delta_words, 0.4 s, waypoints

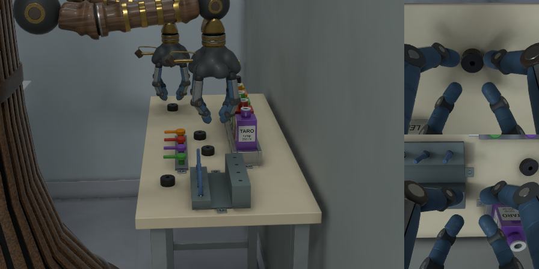R 27 492 1529, 1 100 2, 68 -3 73, 38, tips 0 -29 178, 29 0 178, 0 28 178, -29 0 179. L -114 595 2090, 0 100 0, -74 0 68, 49, tips 0 35 178, 35 1 179, 0 -34 179, -34 0 178. Base. Camera 656, 0 34 94, 100 1 0

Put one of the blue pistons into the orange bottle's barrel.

R left 44 down 34 near 43 tipnear 1 open 1t500500500i500500500m500500500r500500500 L right 0t500499500i500500500m500500500r501500500 B500500500
